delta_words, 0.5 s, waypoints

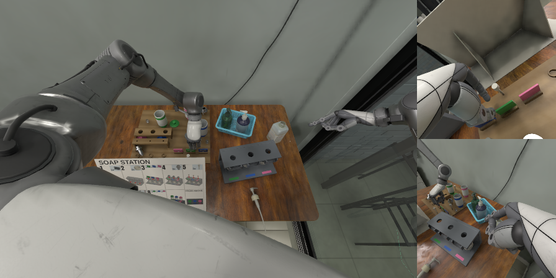R 452 546 354, -48 82 -32, -43 10 90, 0, tips 27 85 103, 30 114 134, 5 43 70, -11 40 63. L -82 752 430, 0 100 -1, 0 1 100, 6, tips 16 -35 134, 17 -67 135, 7 -47 80, -11 -44 71. Base. Head 22 58. Camera 846, 0 85 53, 100 0 0

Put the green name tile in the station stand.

R right 0t500500499i500504498m500500500r500500501 L right 1 down 45 near 1 tipaway 0 close 3t500499501i500501500m500500500r500500500 B500500500
